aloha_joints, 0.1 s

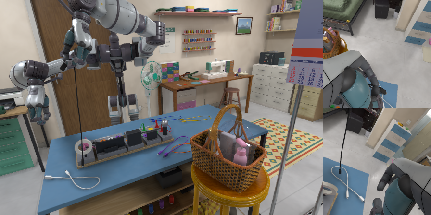R joints 80 55 -56 101 54 -75 39, 783 -316 247, 0 0 -100, 100 1 0, 9, tips 24 37 133, 26 79 135, 9 55 93. L joints 121 10 -83 62 82 -84 110, 880 -137 508, 3 -60 -80, -66 -61 44, 0, tips 24 -47 133, 28 -68 136, 9 -55 85. Torso joints 520. Base. Camera 1617 83 576, -92 16 -35, 19 98 -4
[2.117, 0.176, -1.452, 1.087, 1.437, -1.472, 1.925, 0.00, 0.024, -0.047, 0.133, 0.028, -0.068, 0.136, 0.009, -0.055, 0.085, 1.400, 0.965, -0.979, 1.763, 0.944, -1.303, 0.688, 0.08, 0.024, 0.037, 0.133, 0.026, 0.079, 0.135, 0.009, 0.055, 0.093, 0.520, 0.000, 0.000, 0.000]

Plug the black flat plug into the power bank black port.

[2.083, 0.207, -1.457, 1.132, 1.415, -1.451, 1.940, 0.00, 0.024, -0.051, 0.131, 0.028, -0.064, 0.134, 0.009, -0.055, 0.084, 1.375, 0.935, -0.991, 1.712, 0.915, -1.262, 0.675, 0.08, 0.024, 0.037, 0.133, 0.026, 0.078, 0.135, 0.009, 0.054, 0.092, 0.519, 0.000, 0.000, 0.000]
